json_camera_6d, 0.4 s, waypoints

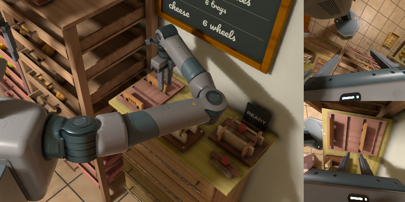R 56 -72 1461, 0 69 73, 70 -52 49, 36. L -519 -152 1121, 0 68 74, -99 -9 9, 128. Base. Camera 1128, 0 -68 -74
{"right": {"position": [0.056, -0.072, 1.461], "rotation": [-0.712, -0.511, 0.481, 0.702, -0.517, 0.489], "gripper": 0.036}, "left": {"position": [-0.519, -0.152, 1.121], "rotation": [-0.125, 0.730, -0.672, -0.992, -0.091, 0.086], "gripper": 0.128}, "base": [0.000, 0.000, 0.000]}

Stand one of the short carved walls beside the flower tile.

{"right": {"position": [0.022, -0.111, 1.525], "rotation": [-0.712, -0.513, 0.480, 0.702, -0.523, 0.484], "gripper": 0.036}, "left": {"position": [-0.519, -0.152, 1.121], "rotation": [-0.125, 0.730, -0.672, -0.992, -0.090, 0.087], "gripper": 0.128}, "base": [0.000, 0.000, 0.000]}
